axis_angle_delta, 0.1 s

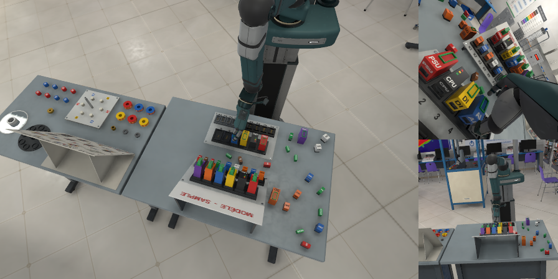R 408 -174 88, -3 -23 -97, 98 -18 1, 46, tips 15 5 124, 15 88 125, 7 44 67. Base. Camera 1026 -186 1044, -51 -10 -86, -11 99 -5

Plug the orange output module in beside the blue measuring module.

position: 0.9 1.9 2.8; rotation: 0.93 -0.30 -0.19 2.9; gripper: 4.5; thumb: 0.1 0.1 0.0; index: 0.0 0.0 0.0; middle: 0.0 0.0 0.6
base: 0.0 0.0 0.0
